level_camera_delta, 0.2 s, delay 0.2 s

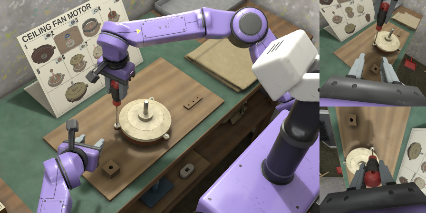R -58 884 817, 2 100 4, -87 0 49, 33. L -115 897 637, 19 56 81, 98 -1 -22, 42. Base. Camera 1924, 6 75 65, 100 -8 0

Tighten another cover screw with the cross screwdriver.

R501503499499624500467 L500500500 B500500500
